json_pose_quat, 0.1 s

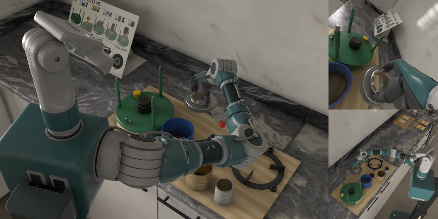R 662 -203 176, 0 0 -100, 76 65 0, 72, tips 15 5 125, 24 92 126, 6 92 125, -10 41 57, -22 41 52. Base. Camera -463 -373 1150, 71 20 -68, 26 -96 0
{"arm": {"position": [0.662, -0.203, 0.176], "rotation": [0.002, 0.417, 0.909, -0.001], "gripper": 0.072, "thumb": [0.015, 0.005, 0.125], "index": [0.024, 0.092, 0.126], "middle": [0.006, 0.092, 0.125], "ring": [-0.010, 0.041, 0.057], "little": [-0.022, 0.041, 0.052]}, "base": [0.000, 0.000, 0.000]}

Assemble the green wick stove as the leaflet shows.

{"arm": {"position": [0.661, -0.183, 0.222], "rotation": [0.001, 0.489, 0.872, -0.001], "gripper": 0.057, "thumb": [0.016, 0.033, 0.122], "index": [0.023, 0.079, 0.127], "middle": [0.006, 0.076, 0.124], "ring": [-0.010, 0.042, 0.056], "little": [-0.022, 0.042, 0.051]}}
